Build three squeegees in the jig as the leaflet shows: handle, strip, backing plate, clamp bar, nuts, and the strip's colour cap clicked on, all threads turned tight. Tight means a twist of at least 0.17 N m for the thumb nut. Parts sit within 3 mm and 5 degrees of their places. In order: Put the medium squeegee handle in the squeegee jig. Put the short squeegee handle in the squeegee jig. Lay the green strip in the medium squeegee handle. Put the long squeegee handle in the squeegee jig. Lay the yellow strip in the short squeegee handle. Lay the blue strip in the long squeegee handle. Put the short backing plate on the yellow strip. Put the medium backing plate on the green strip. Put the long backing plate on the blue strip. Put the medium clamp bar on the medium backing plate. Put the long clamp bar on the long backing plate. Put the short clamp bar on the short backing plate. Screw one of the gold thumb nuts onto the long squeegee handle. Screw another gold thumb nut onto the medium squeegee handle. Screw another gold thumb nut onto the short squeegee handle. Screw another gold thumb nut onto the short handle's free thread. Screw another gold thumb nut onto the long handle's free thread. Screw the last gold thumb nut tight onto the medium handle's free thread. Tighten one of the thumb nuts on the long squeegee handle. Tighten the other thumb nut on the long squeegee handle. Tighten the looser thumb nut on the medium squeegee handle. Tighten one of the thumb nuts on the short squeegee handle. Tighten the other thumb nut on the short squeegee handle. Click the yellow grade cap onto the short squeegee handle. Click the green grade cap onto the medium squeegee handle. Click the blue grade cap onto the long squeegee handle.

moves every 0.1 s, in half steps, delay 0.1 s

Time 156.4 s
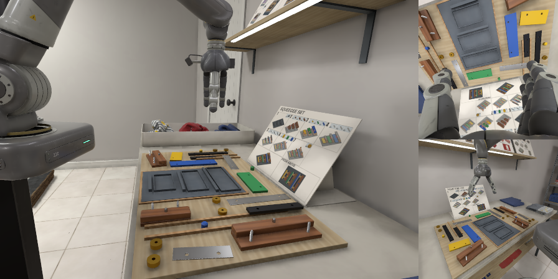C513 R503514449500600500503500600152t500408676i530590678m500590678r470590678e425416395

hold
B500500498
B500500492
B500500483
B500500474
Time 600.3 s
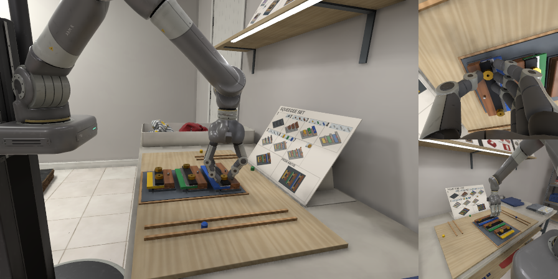C513 R514566420500600500400500506020t500477676i530518678m500521678r470518678e438438397

Ri500496500r500496500
Ri500495500r500496500
Ri500495500r500496500
Ri500495500r500496500
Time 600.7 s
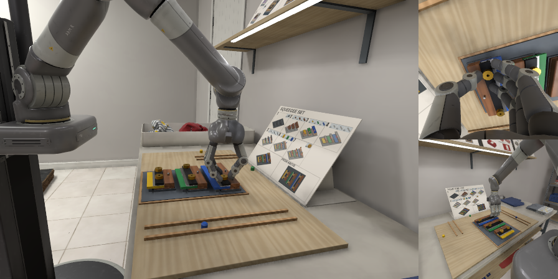C513 R513566420500600500400500506022t500476676i530513678m500522678r470514678e438438397

Ri500495500r500495500
Ri500496500r500495500
Rt500501500i500500499r500501500
Rt500504499i500499500m500498500r500500499
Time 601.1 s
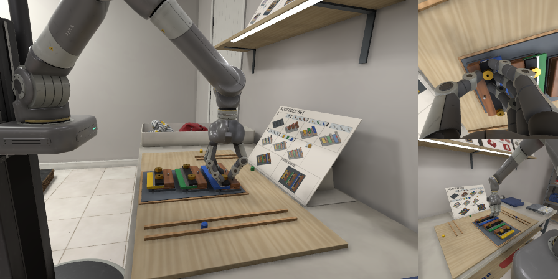C513 R513566420500600500400500506022t500476676i530508678m500522678r470509678e438438397

Rt500507498i500498499m500496499r500499499
Rt500508498i500497499r500497499
Rm500496499
hold
Rt500506498i500499500m500495499r500499500
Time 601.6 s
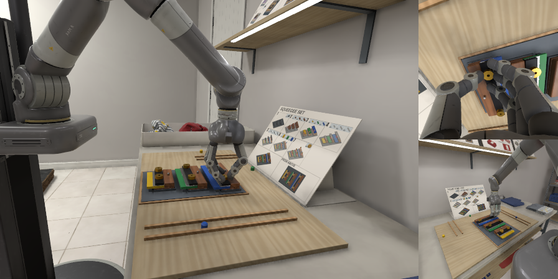C513 R514566420500600500400500506019t500479675i530506677m500521678r470507677e438438397

Ri500499500r500499500
hold
R498500501500508500500i500499500r500499500
R498500501500546500500
R498500501500584500500t500507498
R498500501500602500500
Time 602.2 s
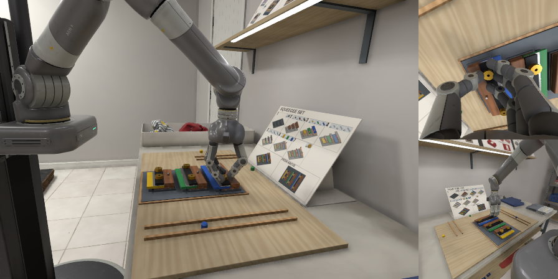C513 R514566420500600500402500521018t500479675i530505677m500521678r470506677e438438398

R498500501500606500500
R498500501501608502500
R498500501501610502500m500494498
R498500501500612500500
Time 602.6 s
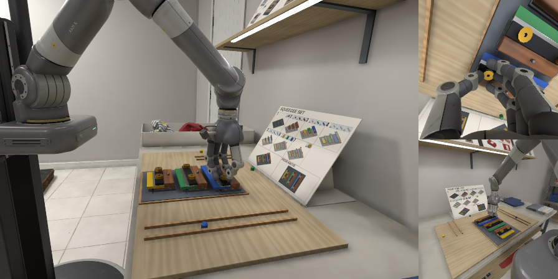C513 R514566420500600500446500584018t500479676i530504677m500521678r470506677e438436405

R498498501500610500500
R500500503500610500500
R500500503501612502500i500499500r500499500
R500498503501610502500
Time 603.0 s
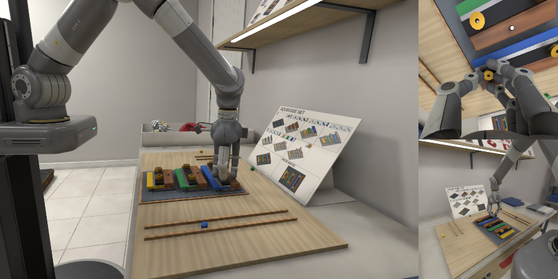C513 R514566420500600500528500596018t500479675i530504677m500521678r470506677e438434412

R501500502500610500500
R501500502498610501500
R501498502500610500500
R501500502500610500500
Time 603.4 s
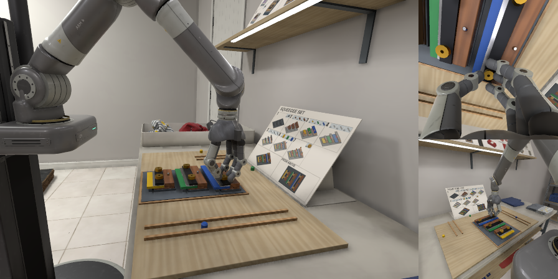C513 R513566420499600500591500542018t500479675i530504677m500521678r470505677e439433420

R501500502500610500500
R501500502500610500500
R500498500500610500500
R502500499500608500500
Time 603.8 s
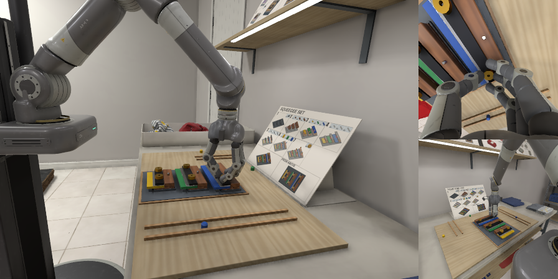C513 R513566420500600501591501460018t500479675i530504677m500521678r470505677e439433428

R502500499500608500500
R500500500498610501500
R500500500498610501500m500493498
R500500500500610500500
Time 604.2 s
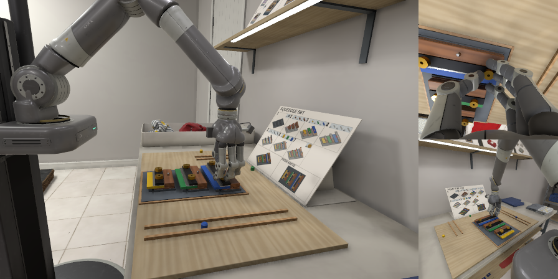C513 R513566420500600501531501405018t500480675i530504677m500521678r470505677e439435437

R499500498500610500500
R499500498498608501500m500492498
R499500498498608501500
R500500500500608500500
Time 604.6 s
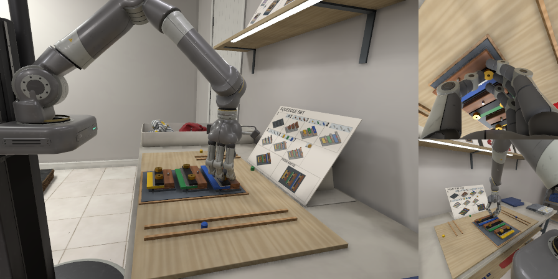C513 R513566420500600501449501414018t500480675i530504677m500521678r470505677e439438447

R499500498500608500500
R499500498500610500500
R498502501498606501500
R498502501498572501500
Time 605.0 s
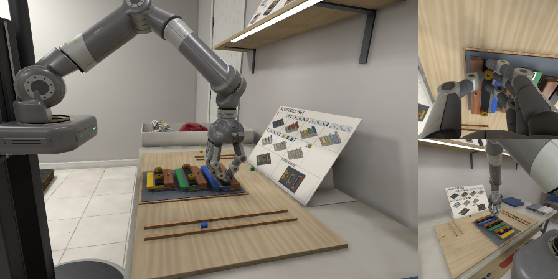C513 R514566420501600500402501481017t500480675i530504677m500520679r470505677e440442457

R500502500500528500500t500503499i500501500m500494498r500501500
hold
hold
R499504498m500495498
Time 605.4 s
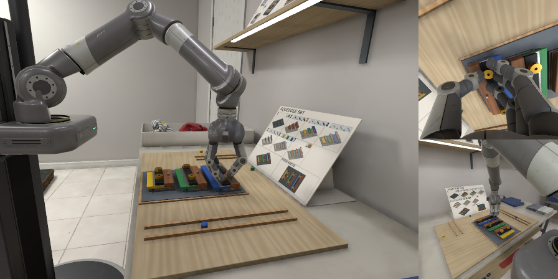C513 R514566420501600500401501514017t500480675i530504677m500521679r470505677e440445462

Rt500501500m500498499
Rt500499500m500501500
Rt500498500i500502500m500502500r500502500
Rt500497500i500503500m500503500r500503500
Rt500496500i500505500m500504500r500505500
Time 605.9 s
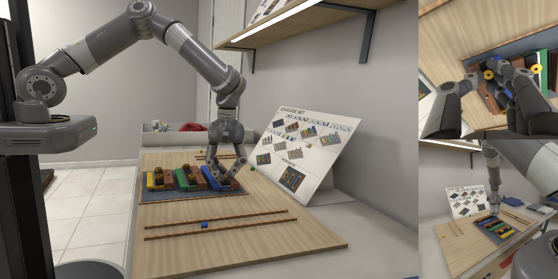C513 R514566420501600500401501514021t500478676i530505677m500522678r470506677e440445462

Rt500492500i500515501m500506500r500515501
Rt500491500i500516501m500503500r500515501
Rt500496500i500513501m500499500
Rt500501500
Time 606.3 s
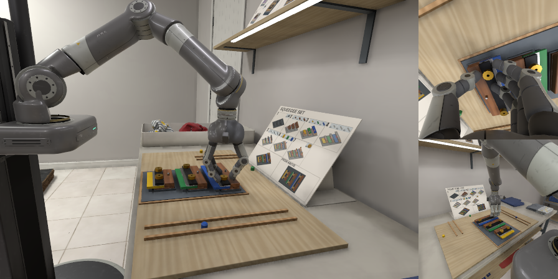C513 R513566420501600500401501514033t500470676i530519677m500527678r470520677e440445462

Rt500504500r500503500
Ri500502500
hold
hold
Rt500504500i500496500m500494499r500496500
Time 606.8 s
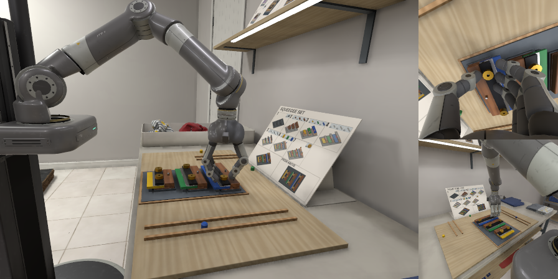C513 R513566420501600500401501513028t500474676i530524678m500525678r470524678e440445462

Rt500504500
Rt500504500i500496500
Rt500504500i500496500m500501500r500496500
Rt500499500i500496500m500501500r500496500
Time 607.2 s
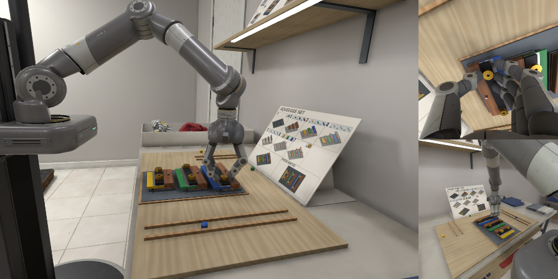C513 R513566420501600500401501513021t500477676i530520678m500521678r470520678e440445462

Ri500496500r500496500
Ri500496500r500496500
Ri500496500r500496500
Ri500496500r500496500
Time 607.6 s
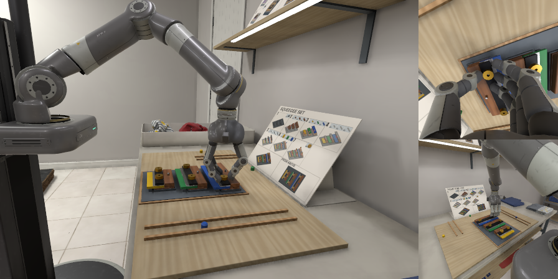C513 R513566420501600500401501513024t500476676i530516678m500523678r470516678e440445462

Ri500496500r500496500
Ri500496500r500496500
Ri500495500r500496500
Ri500495500r500496500
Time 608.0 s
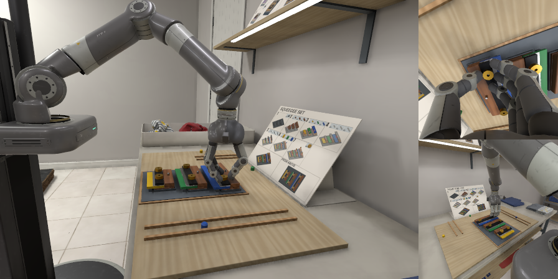C513 R513566420501600500401501513024t500475676i530511678m500523678r470511678e440445462

Rt500502500i500499500m500499500r500499500
Rt500515494i500494497m500492497r500494497
Rt500505500i500499500m500495500r500498500
Rt500503499i500499500m500498500r500499500
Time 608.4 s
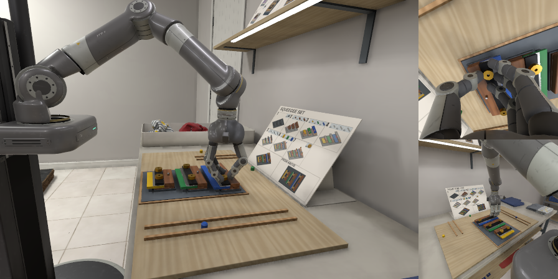C513 R514566420501600500401501513019t500479675i530506677m500521678r470507676e440445462

Rt500513495i500494498m500491497r500495498
Rt500526488i500487494m500484494r500488494
Rt500529485i500486493m500482493r500487493
Rt500524488i500491496r500491496
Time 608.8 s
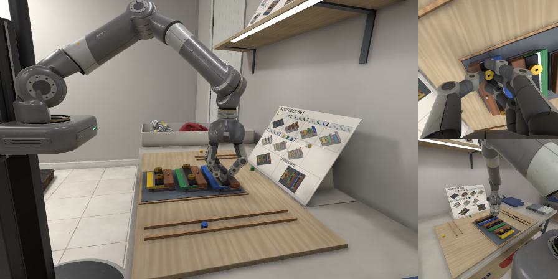C513 R514566420501600500401501513013t500485673i530498674m500522678r470499673e440445462

R498506501t500515493i500497499m500485495r500497500
R497508500501508502500t500515493m500484495r500499501
R496508501501528502500t500516492i500499500m500483494r500499500
R496508501500546503500t500517491m500482494r500498499e503514515
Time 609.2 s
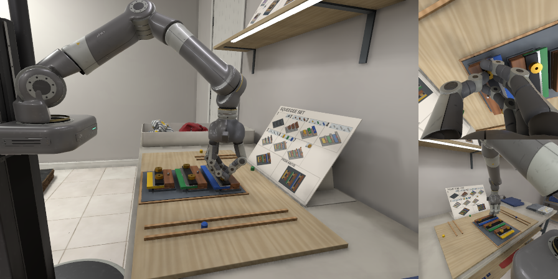C513 R514566420501600500402501519007t500490671i530493671m500521678r470494672e440445462

R496508501500552503500t500518491i500498500e504518519
R496508498500552503500
R495508496500552503500t500519490m500484495r500498500
R493510497498552501500i500499499r500499500e505538538
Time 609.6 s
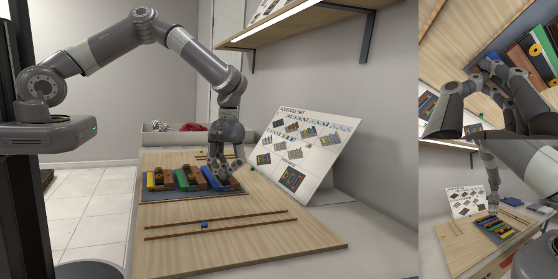C513 R514566421500600500416500554004t500490672i530491671m500517677r470492671e441449466

R493510497500554500500e506556553
R493510497501552502500t500515492i500501501m500487496r500501501e507566554
R494510499500546503500t500513493i500503502m500488497r500502501e508566549
R492512499500542503500t500512494m500489497r500503502e508578551
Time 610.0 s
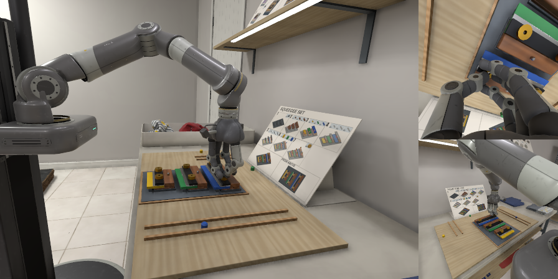C513 R514565420501600501442500582003t500491672i530491671m500517677r470492672e441458475

R493510500500530503500r500502501e506574543
Rt500514493m500488496r500501500e502544523
Rt500515492i500500499r500500499
Ri500499499m500488496r500499499
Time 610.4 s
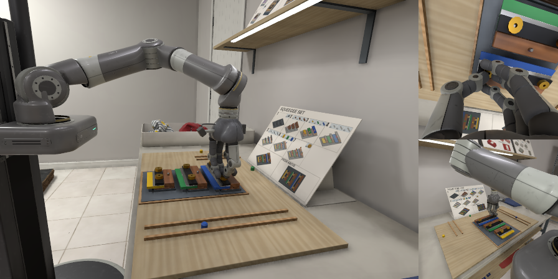C513 R514565420500600500456500590003t500490672i530493672m500517677r470494672e442470483

Rt500516491
Rt500512493i500503501m500490497r500503501
R494506502t500499499i500516504m500498499r500516504e500516510
Rt500486503i500526506m500507501r500522505
Rt500482504i500530505m500510502r500526505
Rt500481504i500521503m500511502r500520503
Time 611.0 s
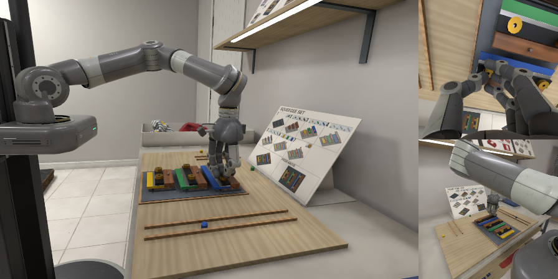C513 R514565421500600500456500590005t500488672i530505675m500516676r470506675e442472484

R498506494500502500500t500481505m500505501
Rt500486503
Rt500498501
Rt500503499r500501500
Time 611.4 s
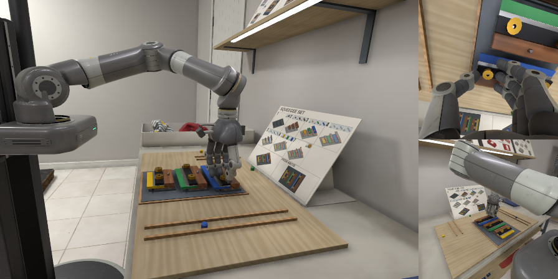C513 R513566420500600500457500590034t500468677i530525678m500526678r470525678e442473484

Rt500505499
hold
hold
R500484500500498500500e499508506
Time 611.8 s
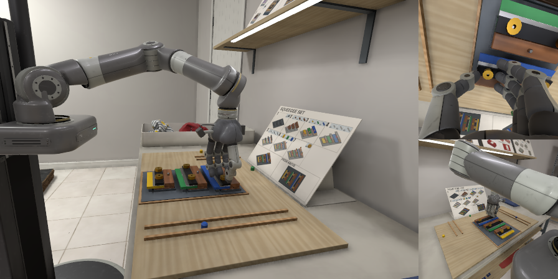C513 R513566420500600500457500590032t500471676i530526678m500526678r470526678e442473484

R498470501500490500500e496506508
R496474501500462500500e491484501
R492486499500432500500e491458487
R489494498500412500500
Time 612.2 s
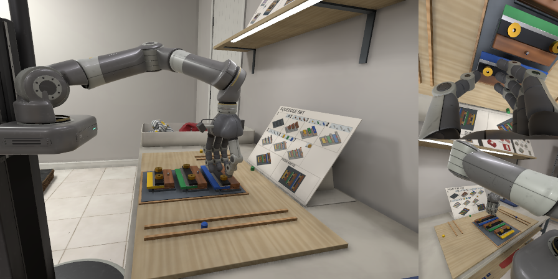C513 R513561420500600500445500584031t500471676i530526678m500526678r470526678e441472485

R487498499500400500500
R487500499500394500500
R487500499500394500500
R486498498499396498500
